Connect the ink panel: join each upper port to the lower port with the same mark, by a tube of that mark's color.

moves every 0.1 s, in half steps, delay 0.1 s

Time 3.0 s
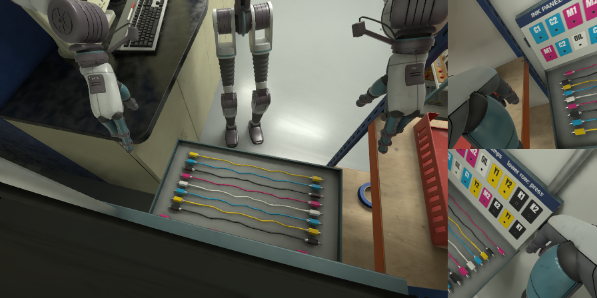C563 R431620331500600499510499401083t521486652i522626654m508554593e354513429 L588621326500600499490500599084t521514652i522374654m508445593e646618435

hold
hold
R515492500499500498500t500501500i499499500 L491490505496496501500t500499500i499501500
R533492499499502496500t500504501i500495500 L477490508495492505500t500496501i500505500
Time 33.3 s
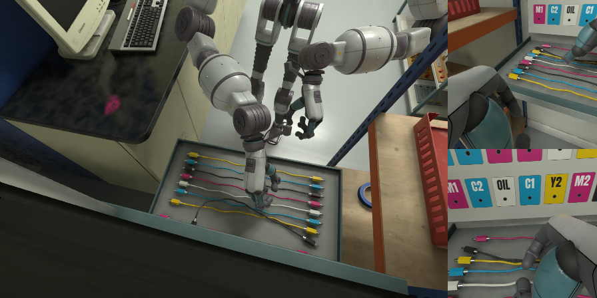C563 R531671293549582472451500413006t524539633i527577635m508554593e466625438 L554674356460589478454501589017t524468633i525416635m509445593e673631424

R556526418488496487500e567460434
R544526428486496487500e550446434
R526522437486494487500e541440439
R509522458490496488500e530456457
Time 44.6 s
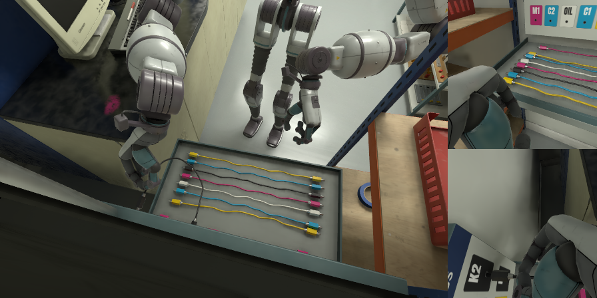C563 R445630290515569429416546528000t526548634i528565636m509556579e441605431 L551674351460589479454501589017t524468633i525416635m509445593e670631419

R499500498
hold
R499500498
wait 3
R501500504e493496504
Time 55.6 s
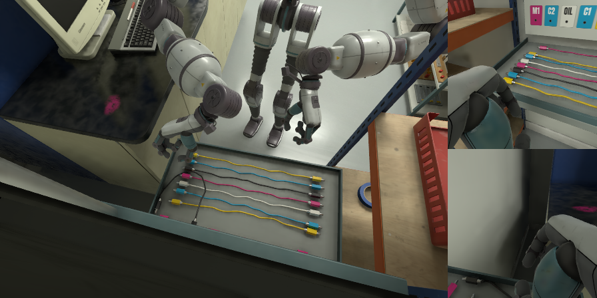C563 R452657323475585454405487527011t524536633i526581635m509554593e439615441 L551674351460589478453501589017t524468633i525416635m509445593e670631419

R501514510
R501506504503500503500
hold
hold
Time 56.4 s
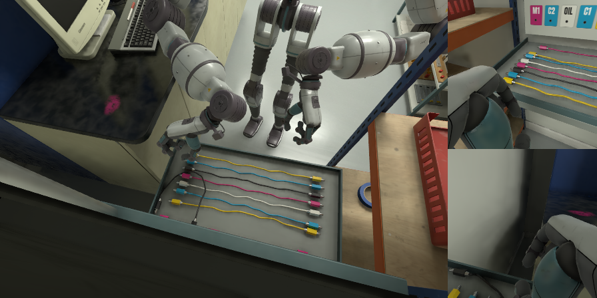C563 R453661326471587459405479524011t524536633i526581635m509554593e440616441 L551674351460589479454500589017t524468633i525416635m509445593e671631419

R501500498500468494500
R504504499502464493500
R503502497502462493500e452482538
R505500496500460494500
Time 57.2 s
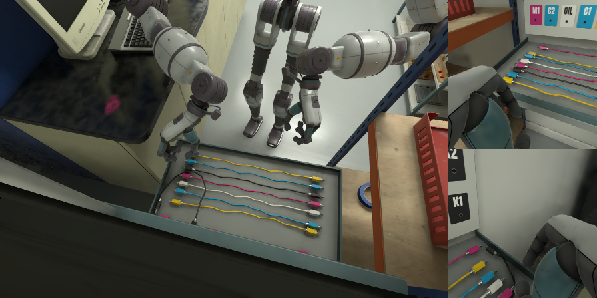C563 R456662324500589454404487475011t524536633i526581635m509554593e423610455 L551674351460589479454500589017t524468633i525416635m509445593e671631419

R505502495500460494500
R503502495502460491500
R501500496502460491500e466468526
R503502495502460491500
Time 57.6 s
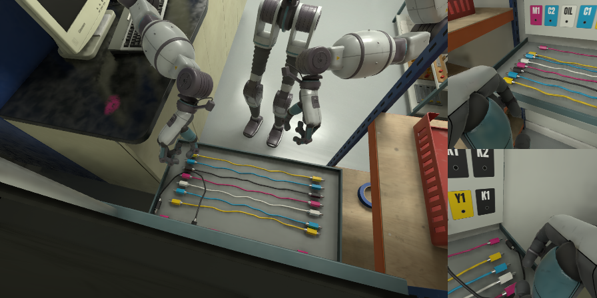C563 R458662324516589457414491449011t524536633i526581635m509554593e416605461 L551674351460589479454500589017t524468633i525416635m509445593e671631419

R505504495502460491500
R505504495502460493500
R505502495502462493500
R504500493502464491500e480458495
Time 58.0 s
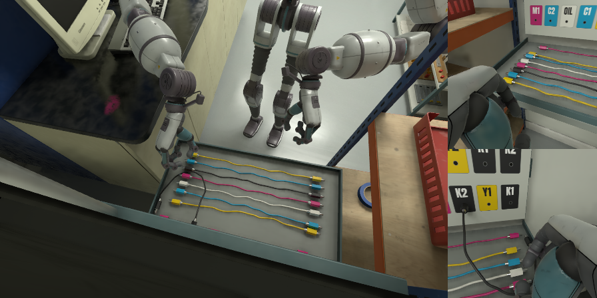C563 R459663323531589466432496427011t524536633i526581635m509554593e410598464 L551674351460589479454500589017t524468633i525416635m509445593e671631419

R504502493502466491500
R500500494500468494500
R501500496501476496500
R501500498501486496500
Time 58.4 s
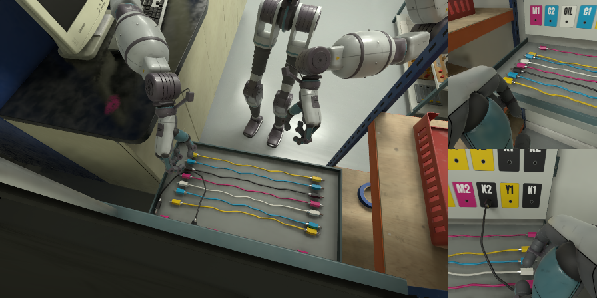C563 R461663322542587476452499413011t524536633i526581635m509554593e407590463 L551674351460589478453501589017t524468633i525416635m509445593e670631419

R501500498499492498500
hold
R500498500500500500500
hold
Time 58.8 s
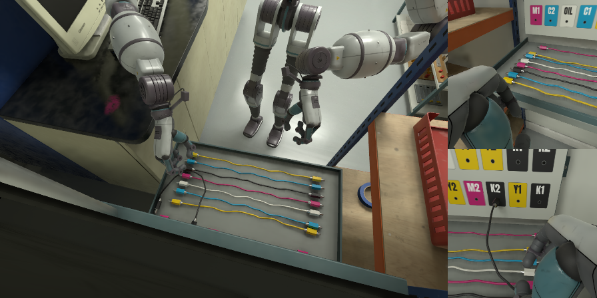C563 R461663322545587479458499409011t524536633i526581635m509554593e406588461 L551674351460589479454500589017t524468633i525416635m509445593e670631419

hold
R509514495501508502500t500501500i500498500
R518530489502518501500i500499500
R527546484503528503500t501506498i501494498m500500498e537558484
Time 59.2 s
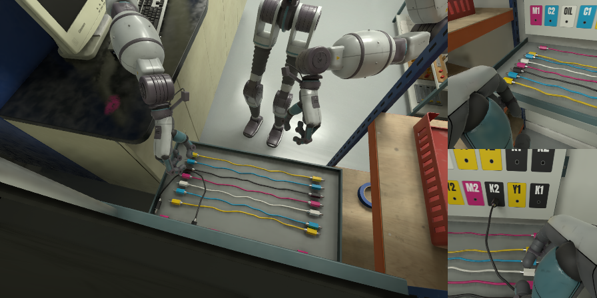C563 R461664321544587478456500410011t524536634i526580635m509554593e407589461 L551674351460589478454501589017t524468633i525416635m509445593e670631419

R528550480502532506500t500500499i500499500m500501500e544562480
R528548482501524504500t500499500e542554480
R521542486501512502500t500507497i501493497m500500499e533538483
R511530489t500500501i500499500m500500501e522522488
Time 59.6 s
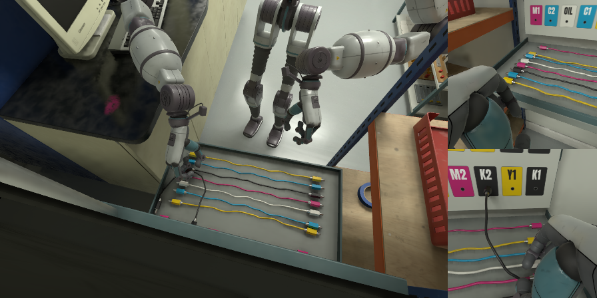C563 R467674318538588472440501420009t524537633i526578635m509555593e415601457 L551674351460589479453500589017t524468633i525416635m509445593e670631419

R509524493t500501500i500499500m500500501e514514492
Rt499498502i499504502e507508496
Rt500499501
hold
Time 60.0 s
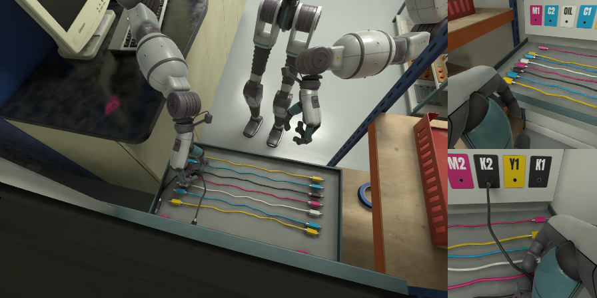C563 R469678316538588472439500421005t524540633i527576635m509555593e418604455 L551674351460589479454501589017t524468633i525416635m509445593e670631419

hold
Rt500504500i500496500
Rt500506500i501495500
Ri501495500
Rt500503500i501495500
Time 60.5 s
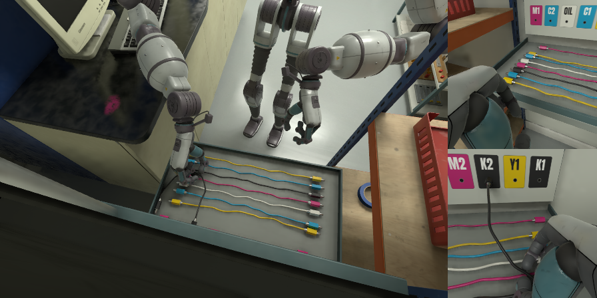C563 R469678316537588471439500421002t524542633i527574635m509555593e418604456 L551674351460589479454501589017t524468633i525416635m509445593e671631419

Rt500502500i500495500
Rt500503500i500495500
Rt500504500i501495500
Rt500505499i501495499
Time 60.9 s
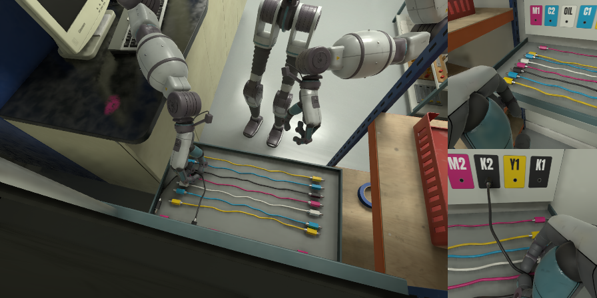C563 R469678316537588471439500421000t524546634i527568636m509555593e418604456 L551674351460589479454500589017t524468633i525416635m509445593e671631419

Rt500505499i500497499
Rt501510494i502490494m500500498
Rt503520488i504481487m500499496
Rt505526482i506475481
Rt504525484i505476483m500500496
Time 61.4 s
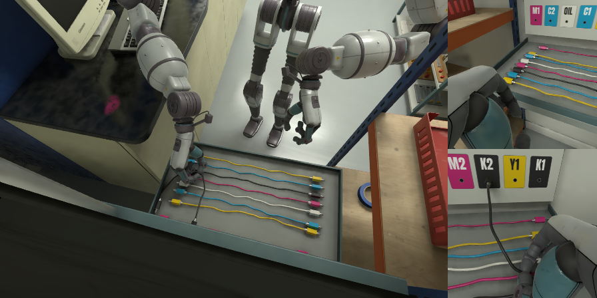C563 R469678316537588471439500421000t525549633i528565635m509554590e418604456 L551674351460589479454500589017t524468633i525416635m509445593e671631419

Ri505477484m500500496
Rm500500496
Rm500500496
Rm500500496
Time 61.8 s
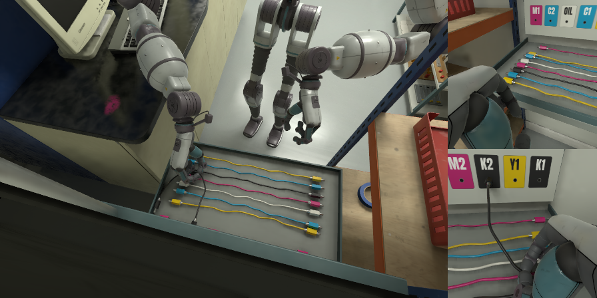C563 R469678316537588471439500421000t525550632i528565634m509554586e418604456 L551674351460589479454500589017t524468633i525416635m509445593e671631419

R502498499500502500500m500500496
R504492499501502502500m500500496
R509484495501502502500m500501497
R514470492501504504500
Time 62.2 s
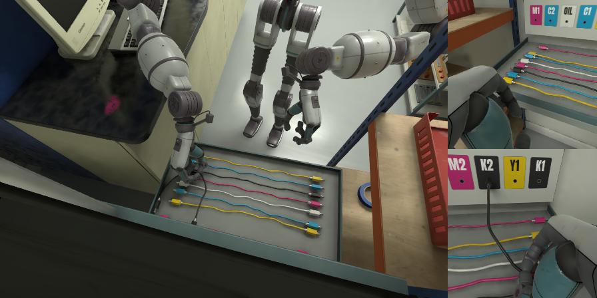C563 R469677316537588471438500421000t525550632i528565634m509554580e419604455 L551674351460589479454500589017t524468633i525416635m509445593e671631419

R520460490504508505500m500501499e504486478
R525450487505512505500e509482471
R531444485505516505500e515484465
R537442485505520505500e522488459
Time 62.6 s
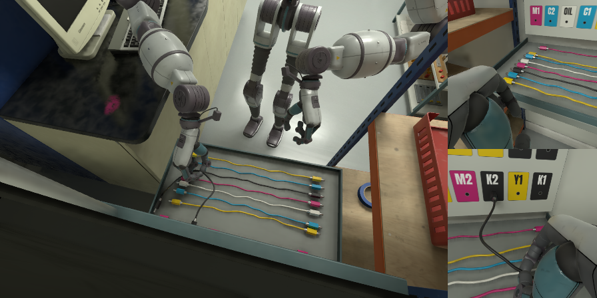C563 R473669314532590471433500426000t525550632i528565634m509556579e420602452 L551674351460589478453501589017t524468633i525416635m509445593e670631419

R542438486505524505500e527490453
R540436487506526507500e531490448
R537438490506528507500e533488447
R529438492505532505500e536488449
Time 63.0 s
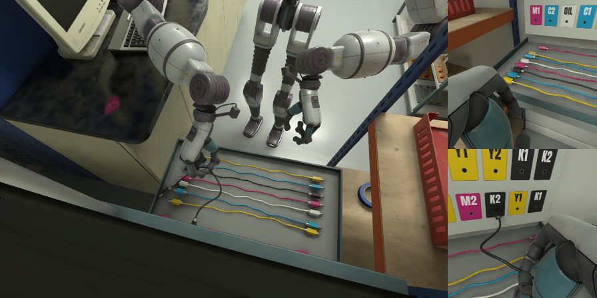C563 R481656311524592470421500438000t525550632i528565634m509556579e425600443 L551674351460589478453501589017t524468633i525416635m509445593e670631419

R522438496505536503500e537486453
R519440501505538503500e537488453
R518446503503538503500e539488454
R516456506504538505500
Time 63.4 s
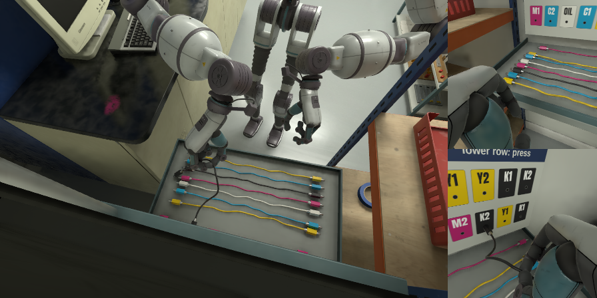C563 R485643311515593467408500460000t525550632i528565634m509556579e432597433 L551674351460589479453501589017t524468633i525416635m509445593e670631419

R513464509502538508500
R510482512502536508500
R508494512500536508500
R505496511500534508500e541502470
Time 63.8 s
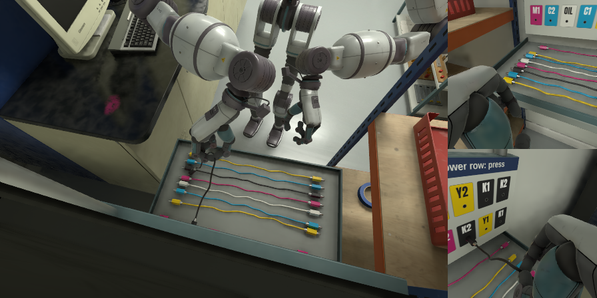C563 R487637313502594466401497485000t525550632i528565634m509556579e440597426 L551674351460589479453500589017t524468633i525416635m509445593e670631419

R505496511500530508500e536500473
R502498508500522508500
R504502505501514504500
R501500502501506502500
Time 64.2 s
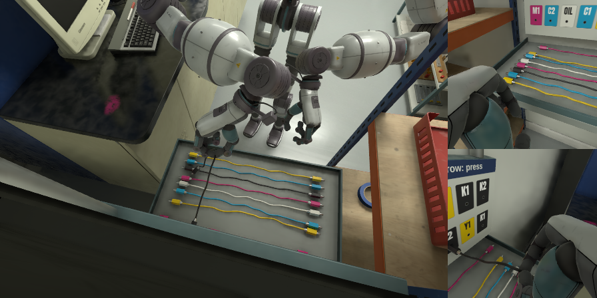C563 R487637315491594466400492504000t525550632i528565634m509556579e447598421 L551674351460589479453500589017t524468633i525416635m509445593e670631419

hold
hold
R500494494498498501500
R500486485496498499500
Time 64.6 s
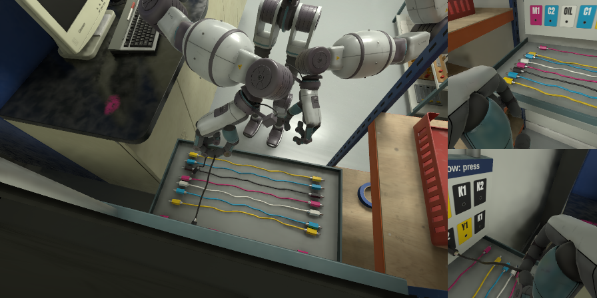C563 R487637315490594466400492505000t525550632i528565634m509556579e448598420 L551674351460589479454501589017t524468633i525416635m509445593e670631419

R498474471493496498500
R496468462491494498500
R495462454489492497500
R501464450489490497500e499476488
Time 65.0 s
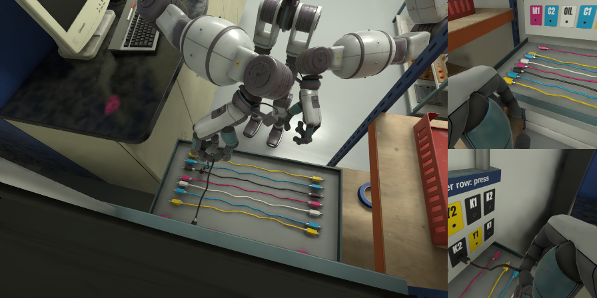C563 R487631308492592461400493502000t525550632i528565634m509556579e449596419 L551674351460589478453501589017t524468633i525416635m509445593e670631419

R511472451489490497500e505478486
R522484452488490495500e513488486
R535496453488488495500e519498486
R543500453490486494500e523500485
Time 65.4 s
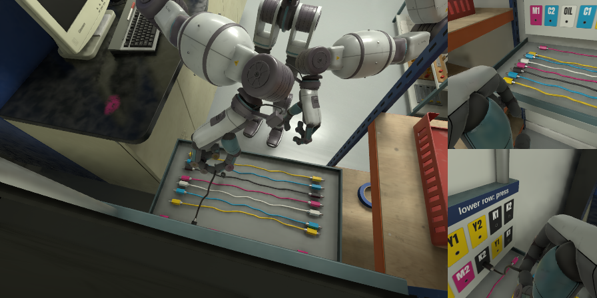C563 R490626298499589454400496496000t525550632i528565634m509556579e450592416 L551674351460589479453501589017t524468633i525416635m509445593e670631419

R544502455490486494500e525500485
R541502460490488494500
R531502471493490496500
R519502480495494497500
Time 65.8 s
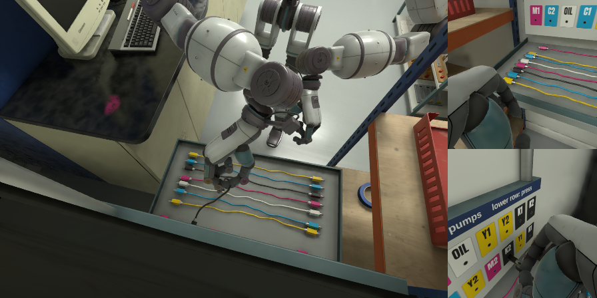C563 R499627288506586449401499487000t525550632i528565634m509556579e455591413 L551674351460589478453501589017t524468633i525416635m509445593e670631419

R510498491
hold
hold
hold
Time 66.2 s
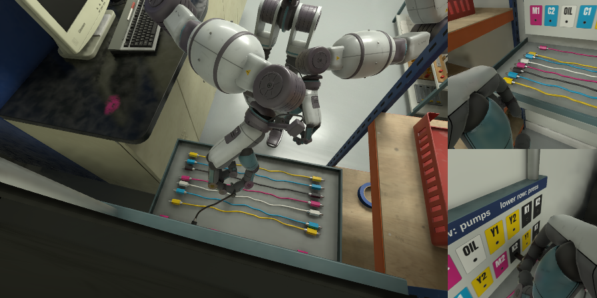C563 R501627287508585448401500485000t525550632i528565634m509556579e457592412 L551674351460589479454501589017t524468633i525416635m509445593e670631419

R502498499
hold
hold
hold
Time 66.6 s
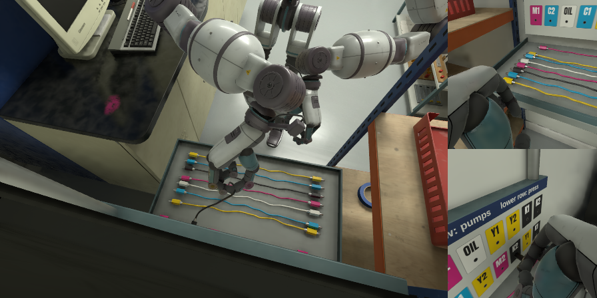C563 R501627286508585448401500485000t525550632i528565634m509556579e457592412 L551674351460589479454500589017t524468633i525416635m509445593e670631419

hold
hold
hold
hold
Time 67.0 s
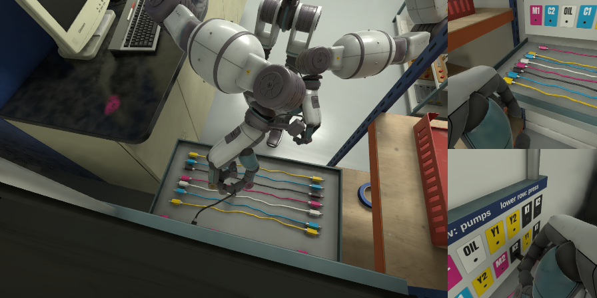C563 R501627286508585448401500485000t525550632i528565634m509556579e457592412 L551674351460589479454501589017t524468633i525416635m509445593e670631419

hold
hold
hold
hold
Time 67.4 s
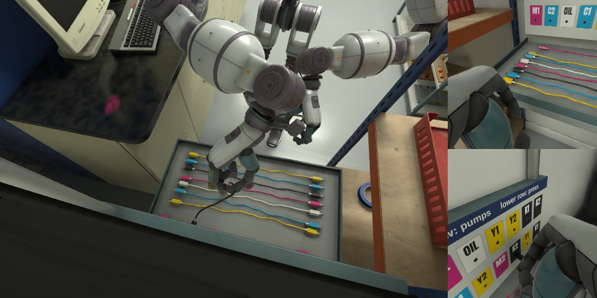C563 R501627286508585448401500485000t525550632i528565634m509556579e457592412 L551674351460589479454500589017t524468633i525416635m509445593e670631419

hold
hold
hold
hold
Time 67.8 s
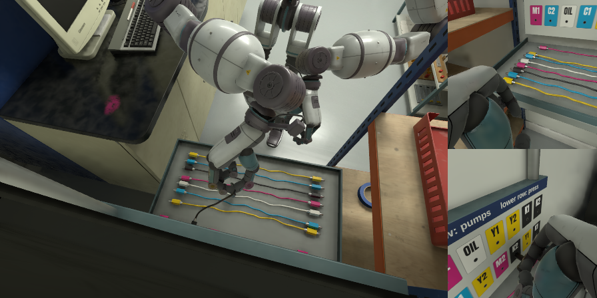C563 R501627286508585448401500485000t525550632i528565634m509556579e457592412 L551674351460589479454500589017t524468633i525416635m509445593e670631419

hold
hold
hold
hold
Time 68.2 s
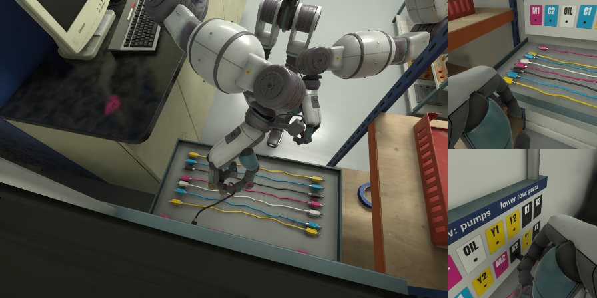C563 R501627286508585448401500485000t525550632i528565634m509556579e457592412 L551674351460589479454500589017t524468633i525416635m509445593e670631419

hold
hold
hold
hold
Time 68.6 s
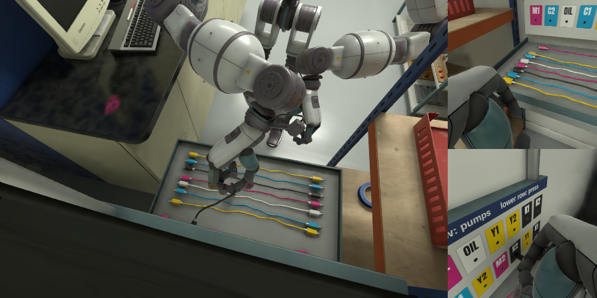C563 R501627286508585448401500485000t525550632i528565634m509556579e457592412 L551674351460589479454500589017t524468633i525416635m509445593e670631419

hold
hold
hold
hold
